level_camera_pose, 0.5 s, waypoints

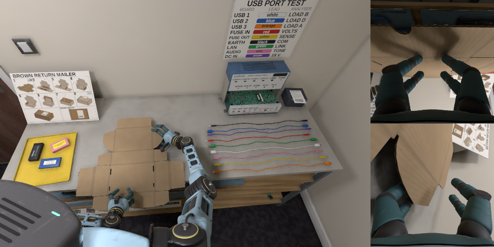R -126 943 627, -73 39 56, -31 -92 24, 70, tips 19 -43 131, 19 43 131, -19 43 131, -19 -43 131. L -271 977 300, -7 65 76, -100 0 -10, 34, tips 19 25 131, 19 -25 131, -19 -25 131, -19 25 131. Base. Camera 1849, 2 80 60, 100 -3 0
R468736407427539556469408524070t500500500i500500500m500500500r500500500 L432744325493565576400500490034t500500500i500500500m500500500r500500500 B500500500

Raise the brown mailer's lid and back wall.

R467736407427536558471407522070 L431738338493565576400500490034
